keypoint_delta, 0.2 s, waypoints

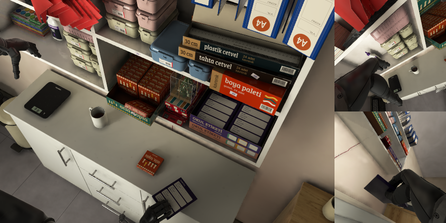R -3 1401 515, 80 14 59, 11 -99 10, 5, tips 16 37 124, 21 58 126, 4 56 125, -12 52 122, -28 53 109. L -505 862 834, 0 100 0, -42 0 -91, 96, tips 15 12 123, 21 -106 124, 4 -106 125, -13 -107 122, -28 -104 102. Camera 1470, 0 81 59, 100 0 0

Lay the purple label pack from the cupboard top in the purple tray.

R500500500500495500499504499t500517494i499488496m500494497r501498499l500501500
